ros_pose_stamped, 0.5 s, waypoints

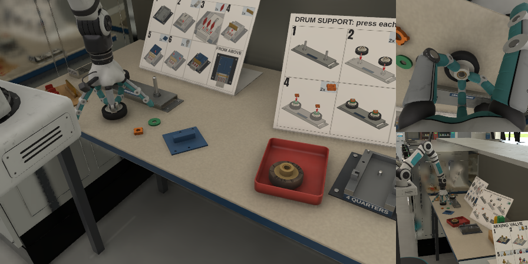R 487 140 886, 0 0 -100, 73 69 0, 24, tips 0 -20 131, 107 -35 134, 12 16 130, -12 17 131, -107 -35 134. Camera -155 -517 1402, 71 41 -58, 47 -88 -6
pose: {position: {x: 0.4871, y: 0.1397, z: 0.8864}, orientation: {x: -0.396, y: -0.918, z: 0.001, w: 0.001}}
gripper: {position: 0.0245}
thumb: {thumb_x: 0.0000, thumb_y: -0.0199, thumb_z: 0.1306}
index: {index_x: 0.1073, index_y: -0.0348, index_z: 0.1337}
middle: {middle_x: 0.0116, middle_y: 0.0164, middle_z: 0.1304}
ring: {ring_x: -0.0123, ring_y: 0.0167, ring_z: 0.1311}
little: {little_x: -0.1070, little_y: -0.0347, little_z: 0.1341}

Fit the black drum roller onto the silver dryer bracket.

pose: {position: {x: 0.4986, y: 0.1329, z: 0.9600}, orientation: {x: -0.367, y: -0.930, z: -0.003, w: -0.004}}
gripper: {position: 0.0096}
thumb: {thumb_x: 0.0000, thumb_y: -0.0050, thumb_z: 0.1205}
index: {index_x: 0.0956, index_y: -0.0312, index_z: 0.1420}
middle: {middle_x: 0.0040, middle_y: 0.0054, middle_z: 0.1221}
ring: {ring_x: -0.0033, ring_y: 0.0043, ring_z: 0.1214}
little: {little_x: -0.0969, little_y: -0.0314, little_z: 0.1417}
